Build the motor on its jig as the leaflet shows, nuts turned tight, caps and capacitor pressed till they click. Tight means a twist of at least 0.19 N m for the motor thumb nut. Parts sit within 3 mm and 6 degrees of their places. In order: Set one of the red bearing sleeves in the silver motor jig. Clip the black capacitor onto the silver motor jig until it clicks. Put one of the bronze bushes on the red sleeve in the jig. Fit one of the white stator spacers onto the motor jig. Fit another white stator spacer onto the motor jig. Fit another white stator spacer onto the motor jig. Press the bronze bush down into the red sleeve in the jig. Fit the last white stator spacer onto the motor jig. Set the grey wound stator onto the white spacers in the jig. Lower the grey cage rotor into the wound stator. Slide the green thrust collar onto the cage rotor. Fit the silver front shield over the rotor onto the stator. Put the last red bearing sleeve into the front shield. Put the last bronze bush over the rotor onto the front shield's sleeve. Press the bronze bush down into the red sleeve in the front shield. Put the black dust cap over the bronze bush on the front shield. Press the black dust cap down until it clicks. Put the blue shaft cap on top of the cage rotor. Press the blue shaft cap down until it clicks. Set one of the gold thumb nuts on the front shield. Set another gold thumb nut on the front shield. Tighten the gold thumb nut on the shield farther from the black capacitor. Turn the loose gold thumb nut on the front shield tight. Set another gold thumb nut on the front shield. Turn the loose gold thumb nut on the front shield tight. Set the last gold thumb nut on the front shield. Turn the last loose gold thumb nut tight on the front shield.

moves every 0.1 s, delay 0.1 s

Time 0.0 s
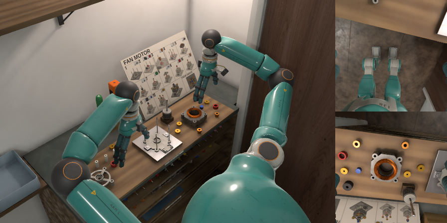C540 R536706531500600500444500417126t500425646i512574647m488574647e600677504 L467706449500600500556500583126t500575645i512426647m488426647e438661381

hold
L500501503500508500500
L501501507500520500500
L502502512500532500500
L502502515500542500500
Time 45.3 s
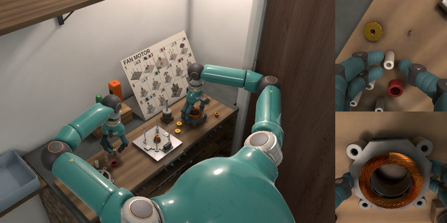C540 R526750545500600500428501431085t500448645i512551647m488551647e595694518 L441750490495600500599505484014t500515646i512485647m488485647e412689423

L500504500t500494500i500505500m500505500
Lt500494500i500505500m500505500e501497501
Lt500494500i500505500m500505500
Lt500499500i500501500m500505500
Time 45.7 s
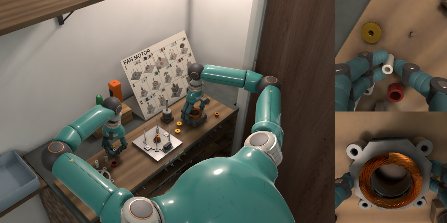C540 R526750545500600500428501431085t500448645i512551647m488551647e595694518 L442751490495600500599505484004t500510646i512489647m488489647e412688423

L500500500t500500499i500500499m500506499
Lt500495498i500503499m500502499
Lt500490496i500506498m500503498
Lt500489496i500507498m500504498
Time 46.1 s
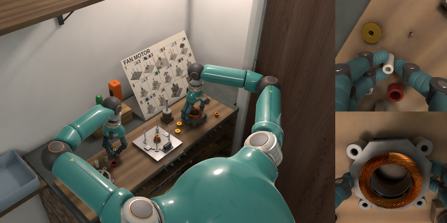C540 R526750545500600500428501431085t500448645i512551647m488551647e595694518 L442751490495600500599505484002t500509646i512489647m488491647e412688423

L500498500m500506497
L501489500
L504479501i500507497
L514472505
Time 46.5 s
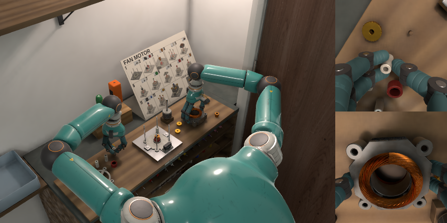C540 R526750545500600500428501431085t500448645i512551647m488550647e595694518 L442748490495600500599505484001t500508646i512489647m488491647e412687423

L526470508
L535471510t500491496i500507497
L539473510
L541474511m500507497
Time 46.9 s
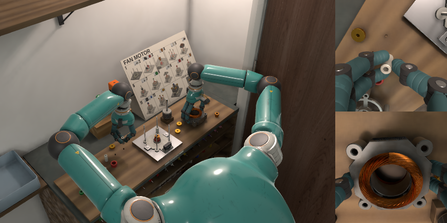C540 R526750545500600500428501431085t500448645i512551647m488551647e595694518 L456735494495600500599505484000t500508646i512490647m488491647e420680430

L543475512i500508497
L544477512
L544478512
L544480512t500490495
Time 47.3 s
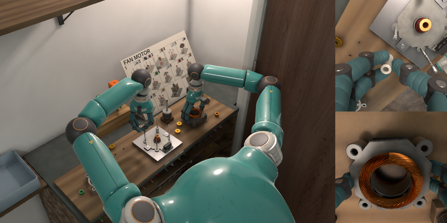C540 R526750545500600500428501431085t500448645i512551647m488551647e595694518 L474724499495600500599505484000t500508646i512490647m488491646e434675439

L545481512
L543485512e539488515
L539490511
L530497508m500508497
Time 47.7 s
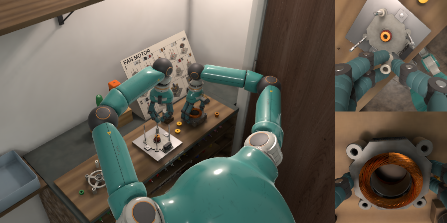C540 R526750545500600500428501431085t500448645i512551647m488551647e595694518 L492718504494600500599506484000t500507645i512490647m488491646e450671446

L520504505
L509504503
hold
hold
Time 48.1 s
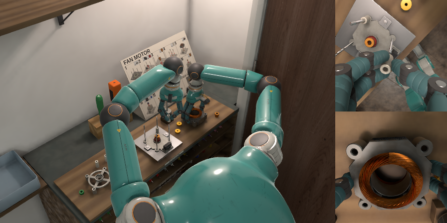C540 R526750545500600500428501431085t500448645i512551647m488551647e595694518 L498719506494600500599505484000t500507645i512490647m488491646e455671448

hold
L501508499501500502500
L502516499502500505500
L501516499
L500511499500500502500
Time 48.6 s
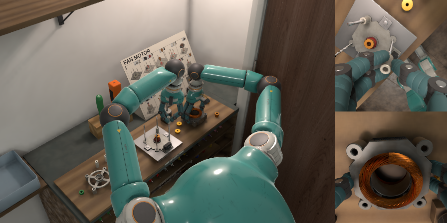C540 R526750545500600500428501431085t500448645i512551647m488551647e595694518 L498723505490600502598510484000t500507645i512490647m488491646e455673448

L500505500
hold
hold
hold
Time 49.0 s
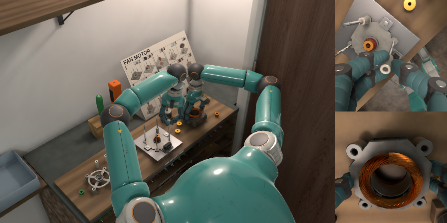C540 R526750545500600500428501431085t500448645i512551647m488551647e595694518 L498725505489599502598511484000t500507645i512490647m488491646e455673449

L500513500
L500527500
L500533500
L501531500
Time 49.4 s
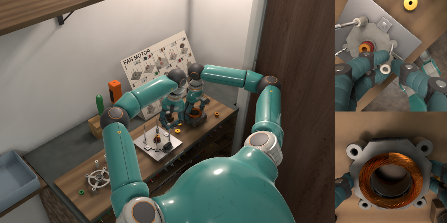C540 R526750545500600500428501431085t500448645i512551647m488551647e595694518 L498734505490599502598511484000t500507645i512490647m488491646e454678450

L501531500501500501500
L500531500m500507497
L500521500t500495497i500505498m500504498
L500511500t500503499i500499499m500498499
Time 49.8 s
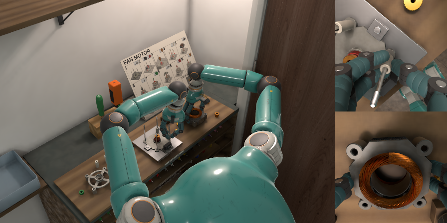C540 R526750545500600500428501431085t500448645i512551647m488551647e595694518 L498746505489599502598512484000t500508645i512490647m488491647e453684451

L500503500t500508500i500495500m500494500
Lt500509500i500495500m500494500
Lt500507501i500495500m500494501
hold
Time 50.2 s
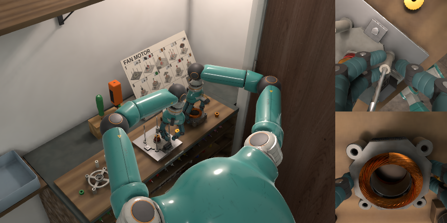C540 R526750545500600500428501431085t500448645i512551647m488551647e595694518 L498747505489599502598512484013t500515645i512486647m488486646e453684451

Lt500501500i500499500m500499500
hold
L500496500i500501500
L500490500
L500480500
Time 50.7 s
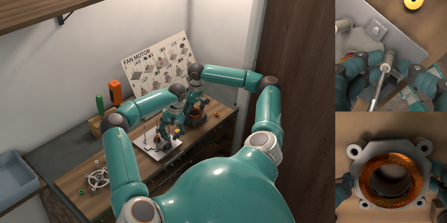C540 R526750545500600500428501431085t500448645i512551647m488551647e595694518 L498745505489599502598511485016t500517645i512484646m488484646e453683451

L500471501
L500464500
L499461500t500502500i500498500m500498500
L494466498
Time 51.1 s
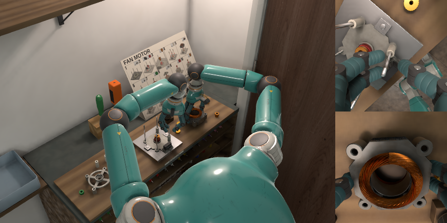C540 R526750545500600500428501431085t500448645i512551647m488551647e595694518 L498733505489599503598512485016t500517645i512484646m488484646e454678450

L487474496499499499500
L473486491
L461494487500499499500
L454503484500498499500
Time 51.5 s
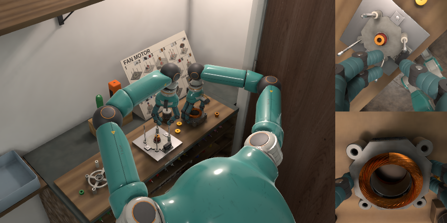C540 R526750545500600500428500431085t500448645i512551647m488551647e595694518 L490723502490599502598510485020t500519645i512483646m488482647e449673446

L453508484500498499500e458502477
L452513484499498499500
L453514484499498499500
L453515484499498499500
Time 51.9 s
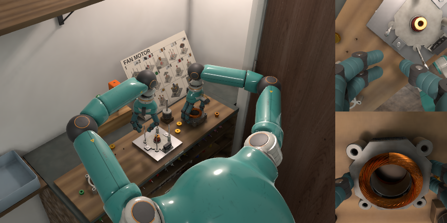C540 R526750545500600500428501431085t500448645i512551647m488551647e595695518 L467728495492600501599508489020t500519645i512482646m488482647e427675434

L454516484500498499500
L455518484500498498500
L455518484
L457518485499498499500
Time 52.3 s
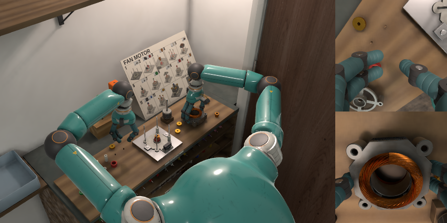C540 R526750545500600500428501431085t500448645i512551647m488551647e595695518 L450734488494600501599506491020t500519645i512482646m488482647e417679425

L460517486e482507477
L468514489e487504482
L479509493500499500500
L490505496
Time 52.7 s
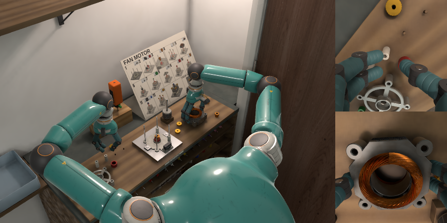C540 R526750545500600500428501431085t500448645i512551647m488550647e595694518 L434741483495600500600505493020t500519645i512482646m488482647e408682414

hold
hold
hold
L500508500
L501516500500500499500
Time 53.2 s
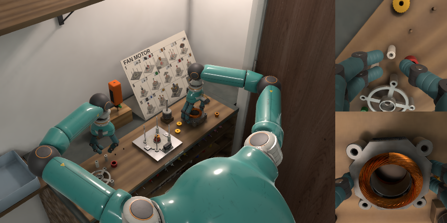C540 R526750545500600500428501431085t500448645i512551647m488551647e595694518 L433742482495600500600505493020t500519645i512482646m488482647e407683413

L501522500
L500521500t500496500i500504500m500504500
L500515500m500505500
L501508500t500496500i500505500
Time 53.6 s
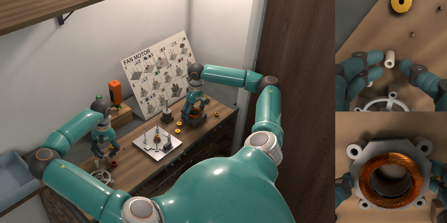C540 R526750545500600500428501431085t500448645i512551647m488551647e595694518 L433749482496600500600504493019t500518645i512483646m488483647e407687414

Lt500496500i500505500m500505500
L500502500t500496500i500505500m500505500
Lt500496500i500505500m500505500
L500500500t500496500i500505500m500505500
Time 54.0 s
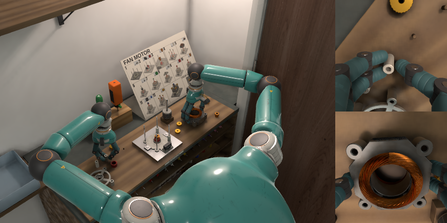C540 R526750545500600500428501431085t500448645i512551647m488551647e595694518 L434752482496600500600504493008t500513645i512489647m488489647e406688414

Lt500501500i500502500m500505500
Lt500498499i500502499m500502499
Lt500494497i500504498m500504498
Lt500489496i500506497m500505497
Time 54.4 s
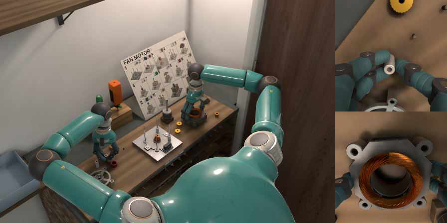C540 R526750545500600500428501431085t500448645i512551647m488551647e595694518 L434752482496600500600504493004t500513646i512491647m488492647e406688414

L500498500t500490496i500507497m500506497
L501488501m500507497
L505476503500498500500
L516468510500492500500i500507497
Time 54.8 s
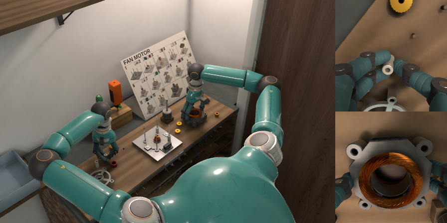C540 R526750545500600500428501431085t500448645i512551647m488550647e595694518 L434748482496600500600504494001t500510645i512491646m488493646e407686414

L528467517500487500500
L536468523500484500500e526481530
L540470525500482500500
L542472526499481500500
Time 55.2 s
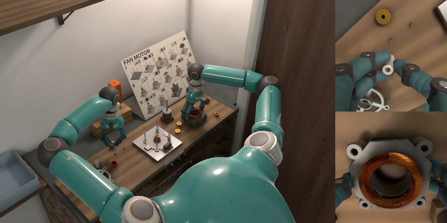C540 R526750545500600500428501431085t500448645i512551647m488551647e595694518 L446734490496600500599504514001t500510645i512492646m488493646e417678426

L542475526500481500500
L542476526500481500500
L539478524500482500500
L531483519500486500500
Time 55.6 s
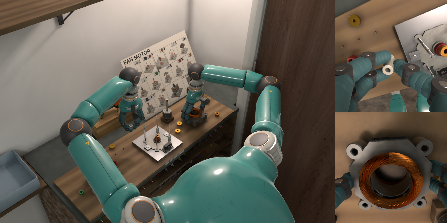C540 R526750545500600500428501431085t500448645i512551647m488550647e595694518 L462725500496600498593504538001t500510645i512492646m488493646e429674436

L522488513500490501500
L511494507
L503499502501499500500
hold
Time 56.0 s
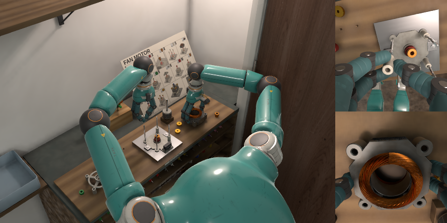C540 R526750545500600500428501431085t500448645i512551647m488551647e595694518 L472719506496600497586505552001t500510645i512492646m488493646e441672442

hold
L500508500500500501500
L500515500500500502500
L500515500
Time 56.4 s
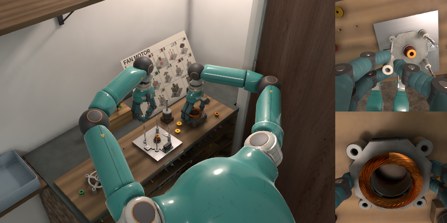C540 R526750545500600500428501431085t500448645i512551647m488551647e595694518 L472721506495600498585505552001t500510645i512492646m488493646e440673442

L500510500
L500505500
hold
hold
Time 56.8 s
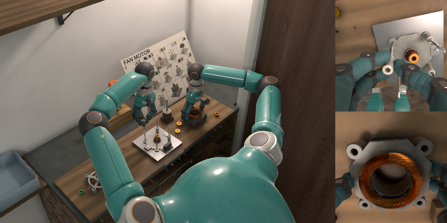C540 R526750545500600500428501431085t500448645i512551647m488551647e595694518 L472725506494600498585506552001t500510645i512492646m488493646e439674442

L500514500499500500500
L500527500
L500533500
L500532500
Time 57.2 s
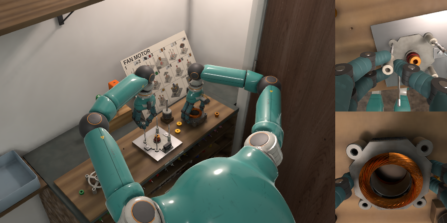C540 R526750545500600500428501431085t500448645i512551647m488551647e595694518 L472731506494600497585506552001t500510645i512492646m488493646e439677443

L501532500
L501530499e498511502
L500521499t500495498i500503498m500503498
L500511500t500502500i500497500m500497500
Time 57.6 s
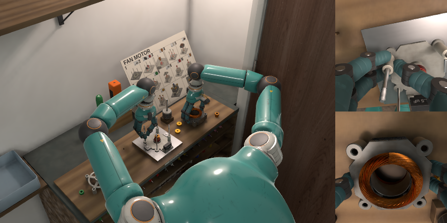C540 R526750545500600500428501431085t500448645i512551647m488551647e595695518 L472746506494600497585507552000t500510645i512492646m488493646e437684444

Lt500506500i500493500m500492500
L500501500t500507501i500493501m500492501
Li500494501m500493501
Li500497500m500497500
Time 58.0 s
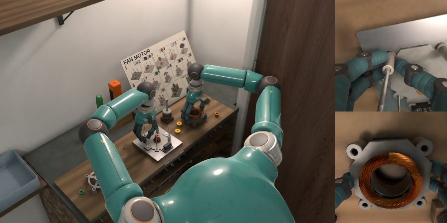C540 R526750545500600500428501431085t500448645i512551647m488551647e595695518 L472747506494600497585506552011t500514645i512487646m488487646e437684444

L500499500t500501500i500499500
L500495500
L500490500
L500480500
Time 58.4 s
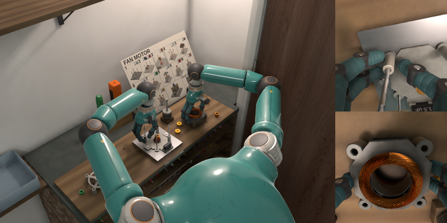C540 R526750545500600500428501431085t500448645i512551647m488551647e595695518 L472746506494600497585506552016t500517646i512484647m488484646e437683444

L500470500i500501500
L501461501
L502456501500499500500t500496500i500504500m500503500
L506460500500496500500t500495500i500505500m500504500
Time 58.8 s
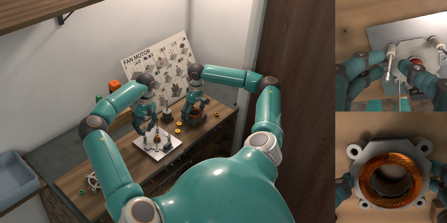C540 R526750545500600500428501431085t500448645i512551647m488551647e595695518 L472735506494600497585506551016t500517645i512484647m488484646e438678443

L510471500501494499500t500495500i500505500m500504500
L516491501501491498500t500499500i500501500m500502500
L520509501502489498500t500497499i500503499m500502499
L522526501502488498500t500499500i500501500m500502500
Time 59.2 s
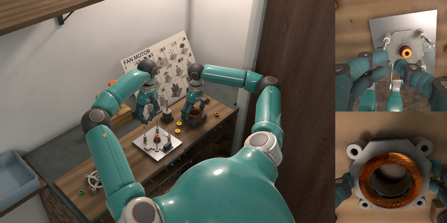C540 R526750545500600500428501431085t500448645i512551647m488551647e595695518 L478723506497600498579504561007t500512645i512489647m488488646e442673443

L519535501502489498500t500497499i500503499
L512534501501493498500t500494498i500504499m500504499
L506525500500497499500t500491496i500507497m500506497
L502513500t500501500i500500501m500501500
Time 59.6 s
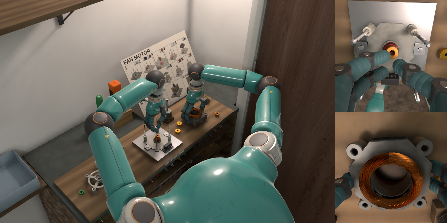C540 R526750545500600500428501431085t500448645i512551647m488551647e595695518 L484736506499600500571501571000t500508644i512492646m488491646e442680445

Lt500504502i500497501m500498501
Lm500497502
hold
L500501500
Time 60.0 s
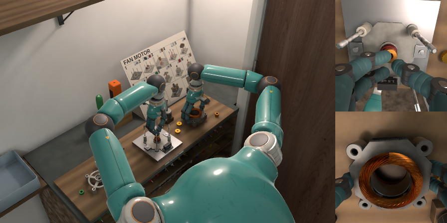C540 R526750545500600500428501431085t500448645i512551647m488551647e595695518 L485738506499600500571501571002t500510645i512491646m488491646e442680446

L500505501501500499500
L500509501t500501500
L500509501
L500507501
